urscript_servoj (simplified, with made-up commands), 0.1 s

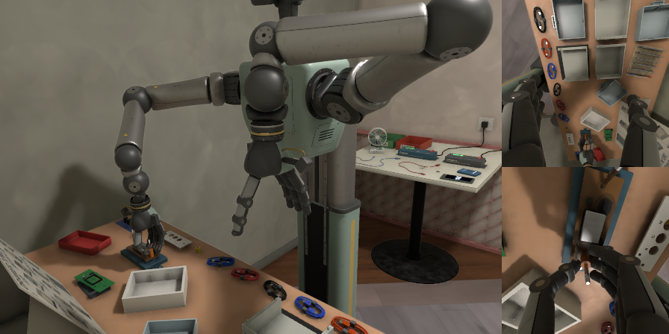R joints 88 40 -117 103 -65 -6 -53, 464 -229 57, -6 -3 -100, -90 -42 6, 12, tips 0 -15 145, 23 13 147, 0 14 147, -23 13 146. L joints 142 60 -127 127 -84 24 -30, 414 323 349, 1 1 -100, 100 0 1, 126, tips 0 76 145, 23 -74 147, 0 -74 147, -23 -74 147. Torso joints 811. Base. Camera 812 806 645, -57 -77 -30, -79 61 -5
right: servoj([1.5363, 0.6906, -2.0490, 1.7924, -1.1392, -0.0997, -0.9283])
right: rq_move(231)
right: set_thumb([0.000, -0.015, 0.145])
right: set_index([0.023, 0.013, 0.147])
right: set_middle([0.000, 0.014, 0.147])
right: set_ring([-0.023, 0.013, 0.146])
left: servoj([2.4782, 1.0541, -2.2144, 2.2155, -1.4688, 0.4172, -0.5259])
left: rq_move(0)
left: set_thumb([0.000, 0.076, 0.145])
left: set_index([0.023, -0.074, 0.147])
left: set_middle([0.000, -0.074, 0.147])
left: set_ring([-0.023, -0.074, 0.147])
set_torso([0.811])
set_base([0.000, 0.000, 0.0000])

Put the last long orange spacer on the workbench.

right: servoj([1.5531, 0.6983, -2.0414, 1.8097, -1.1561, -0.0908, -0.9192])
right: rq_move(255)
right: set_thumb([0.000, -0.010, 0.143])
right: set_index([0.023, 0.010, 0.146])
right: set_middle([0.000, 0.010, 0.146])
right: set_ring([-0.023, 0.012, 0.145])
set_base([0.000, 0.000, 0.0004])
